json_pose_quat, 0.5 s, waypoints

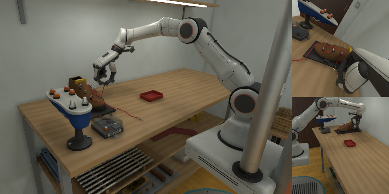R 715 289 82, -1 0 -100, 9 100 0, 0, tips 24 57 155, 27 74 157, 9 63 92, -14 60 82, -31 59 74. Base. Camera -268 726 445, 75 -55 -37, -58 -82 4
{"arm": {"position": [0.715, 0.289, 0.082], "rotation": [0.005, -0.044, -0.999, -0.001], "gripper": 0.000, "thumb": [0.024, 0.057, 0.155], "index": [0.027, 0.074, 0.157], "middle": [0.009, 0.063, 0.092], "ring": [-0.014, 0.060, 0.082], "little": [-0.031, 0.059, 0.074]}, "base": [0.000, 0.000, 0.000]}

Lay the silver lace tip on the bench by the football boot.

{"arm": {"position": [0.711, 0.353, 0.122], "rotation": [-0.009, -0.335, -0.942, -0.023], "thumb": [0.025, 0.061, 0.154], "index": [0.028, 0.071, 0.156], "ring": [-0.015, 0.060, 0.082], "little": [-0.030, 0.059, 0.074]}}
